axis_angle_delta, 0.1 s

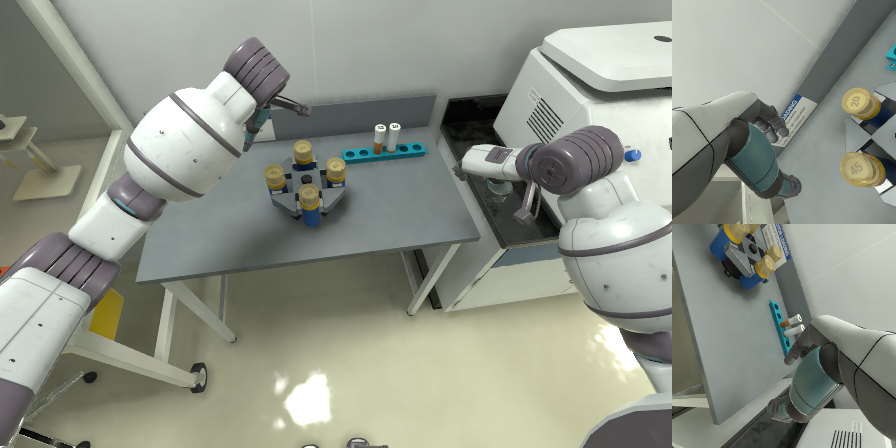R 591 -361 966, 28 -32 -90, 77 64 0, 42, tips 21 16 153, 21 100 155, 8 55 93. L 764 169 1009, 2 43 -90, -100 0 -2, 70, tips 21 -13 153, 34 -103 155, 9 -103 154. Base. Camera 143 -5 1499, 56 -4 -83, -6 -100 0

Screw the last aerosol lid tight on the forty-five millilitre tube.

done
